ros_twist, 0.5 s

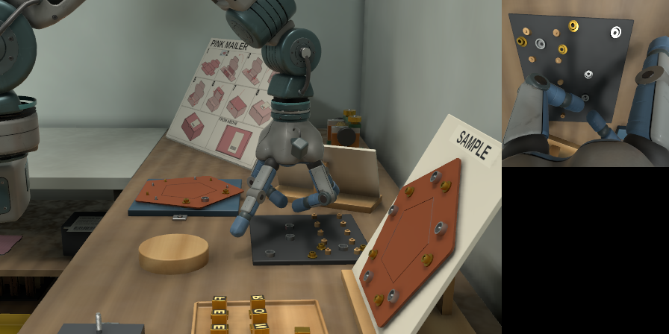R 546 -161 28, 1 -1 -100, -40 92 -1, 13, tips 0 -16 127, 124 0 139, 0 16 127, -124 0 138. Base. Camera 81 -976 358, 42 87 -26, 90 -44 0

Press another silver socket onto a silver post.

twist: {linear: {x: 0.000, y: -0.001, z: -0.056}, angular: {x: 0.00, y: 0.00, z: -0.02}}
gripper: {position: 0.013}
thumb: {thumb_x: 0.000, thumb_y: 0.000, thumb_z: 0.000}
index: {index_x: 0.000, index_y: 0.000, index_z: 0.000}
middle: {middle_x: 0.000, middle_y: 0.000, middle_z: 0.000}
ring: {ring_x: 0.000, ring_y: 0.000, ring_z: 0.000}
cmd_vel: {linear: {x: 0.000, y: 0.000}, angular: {z: 0.000}}
